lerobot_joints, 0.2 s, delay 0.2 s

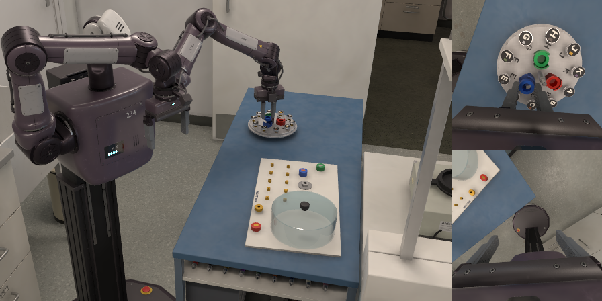R joints 166 10 -110 107 -52 69 -162, 305 37 1217, 0 0 -100, 0 -100 0, 110. L joints 33 131 -82 85 -51 37 29, 82 726 958, 0 0 -100, 52 85 0, 29. Torso joints 705. Base. Camera 1333 -785 1952, -60 61 -51, 71 71 1
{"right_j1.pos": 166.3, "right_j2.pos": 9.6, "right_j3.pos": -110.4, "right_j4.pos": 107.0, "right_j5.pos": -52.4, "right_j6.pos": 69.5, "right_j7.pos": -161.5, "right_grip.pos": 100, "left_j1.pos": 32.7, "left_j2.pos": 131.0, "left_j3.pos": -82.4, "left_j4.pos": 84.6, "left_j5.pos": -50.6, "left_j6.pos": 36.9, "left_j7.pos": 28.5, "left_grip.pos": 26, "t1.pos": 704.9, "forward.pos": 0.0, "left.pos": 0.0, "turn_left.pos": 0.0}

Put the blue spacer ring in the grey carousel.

{"right_j1.pos": 166.3, "right_j2.pos": 9.6, "right_j3.pos": -110.4, "right_j4.pos": 107.0, "right_j5.pos": -52.4, "right_j6.pos": 69.5, "right_j7.pos": -161.5, "right_grip.pos": 100, "left_j1.pos": 33.2, "left_j2.pos": 130.3, "left_j3.pos": -83.2, "left_j4.pos": 84.5, "left_j5.pos": -50.0, "left_j6.pos": 36.3, "left_j7.pos": 28.8, "left_grip.pos": 0, "t1.pos": 704.9, "forward.pos": -0.1, "left.pos": 0.0, "turn_left.pos": 0.0}
